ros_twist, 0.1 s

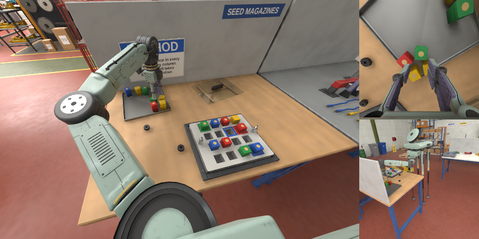R 817 -6 94, 0 0 -100, 89 -46 0, 41. Base. Camera 233 -17 497, 66 -14 -74, -21 -98 0

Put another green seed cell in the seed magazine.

twist: {linear: {x: 0.045, y: 0.057, z: 0.001}, angular: {x: 0.02, y: 0.07, z: -0.08}}
gripper: {position: 0.041}
cmd_vel: {linear: {x: 0.000, y: 0.000}, angular: {z: 0.00}}
